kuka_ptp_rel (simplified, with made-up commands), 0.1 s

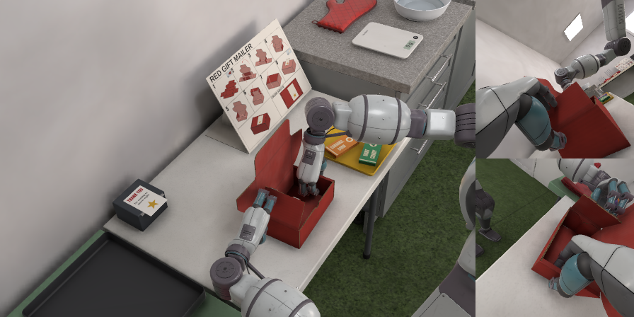R joints 40 25 -35 92 55 -88 -59, 608 -125 32, 1 -25 -97, -4 97 -25, 4, tips 20 43 153, 28 67 153, 5 68 153. L joints 25 21 -10 81 116 -69 -96, 637 102 111, 26 -79 -56, -9 55 -83, 66, tips 22 -14 153, 30 -101 154, 6 -102 154. Torso joints 540. Base. Camera 22 942 1338, 46 -56 -69, -81 -58 -8

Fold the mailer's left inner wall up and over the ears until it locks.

R: GRIP(0.0)
L: PTP_REL {A1 0.28, A2 0.24, A3 -1.13, A4 0.89, A5 -2.03, A6 1.16, A7 0.48}
L: GRIP(66.7)
L: SET_thumb({thumb_x -0.1, thumb_y -1.1, thumb_z 0.0})
